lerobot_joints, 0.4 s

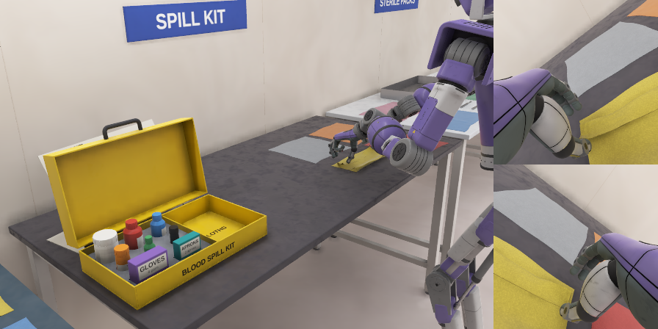R joints 62 44 -79 111 2 -67 82, 483 -120 42, 20 1 -98, 98 0 20, 45, tips 15 17 124, 23 77 126, 6 77 125, -10 40 66. L joints 31 26 -38 111 -6 -68 47, 484 109 43, 19 0 -98, -98 0 -19, 45, tips 15 -17 124, 24 -77 125, 7 -77 125, -10 -40 66. Torso joints 483. Base. Camera -406 1584 649, 64 -68 -35, -74 -68 -4
{"right_j1.pos": 61.6, "right_j2.pos": 43.8, "right_j3.pos": -79.4, "right_j4.pos": 111.4, "right_j5.pos": 1.8, "right_j6.pos": -67.0, "right_j7.pos": 82.0, "right_grip.pos": 47, "right_thumb_x.pos": 15.0, "right_thumb_y.pos": 16.7, "right_thumb_z.pos": 124.2, "right_index_x.pos": 23.4, "right_index_y.pos": 77.1, "right_index_z.pos": 125.5, "right_middle_x.pos": 6.2, "right_middle_y.pos": 77.0, "right_middle_z.pos": 125.4, "right_ring_x.pos": -9.8, "right_ring_y.pos": 40.3, "right_ring_z.pos": 66.0, "left_j1.pos": 31.1, "left_j2.pos": 25.7, "left_j3.pos": -38.2, "left_j4.pos": 110.9, "left_j5.pos": -5.7, "left_j6.pos": -67.9, "left_j7.pos": 46.6, "left_grip.pos": 47, "left_thumb_x.pos": 14.7, "left_thumb_y.pos": -16.8, "left_thumb_z.pos": 124.1, "left_index_x.pos": 23.7, "left_index_y.pos": -76.8, "left_index_z.pos": 125.3, "left_middle_x.pos": 6.5, "left_middle_y.pos": -76.8, "left_middle_z.pos": 125.4, "left_ring_x.pos": -9.9, "left_ring_y.pos": -40.1, "left_ring_z.pos": 65.8, "t1.pos": 483.3, "forward.pos": 0.0, "left.pos": 0.0, "turn_left.pos": 0.0}

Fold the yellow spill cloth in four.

{"right_j1.pos": 57.9, "right_j2.pos": 44.5, "right_j3.pos": -81.9, "right_j4.pos": 112.3, "right_j5.pos": -12.0, "right_j6.pos": -66.6, "right_j7.pos": 89.2, "right_grip.pos": 47, "right_thumb_x.pos": 15.1, "right_thumb_y.pos": 16.5, "right_thumb_z.pos": 124.2, "right_index_x.pos": 23.4, "right_index_y.pos": 76.4, "right_index_z.pos": 125.5, "right_middle_x.pos": 6.1, "right_middle_y.pos": 76.3, "right_middle_z.pos": 125.3, "right_ring_x.pos": -9.8, "right_ring_y.pos": 40.2, "right_ring_z.pos": 65.5, "left_j1.pos": 25.0, "left_j2.pos": 26.3, "left_j3.pos": -38.3, "left_j4.pos": 112.0, "left_j5.pos": -16.7, "left_j6.pos": -59.8, "left_j7.pos": 51.9, "left_grip.pos": 46, "left_thumb_x.pos": 14.8, "left_thumb_y.pos": -17.1, "left_thumb_z.pos": 124.1, "left_index_x.pos": 23.6, "left_index_y.pos": -76.1, "left_index_z.pos": 125.2, "left_middle_x.pos": 6.5, "left_middle_y.pos": -76.5, "left_middle_z.pos": 125.4, "left_ring_x.pos": -10.0, "left_ring_y.pos": -39.8, "left_ring_z.pos": 66.1, "t1.pos": 482.9, "forward.pos": -0.1, "left.pos": 0.0, "turn_left.pos": 0.0}
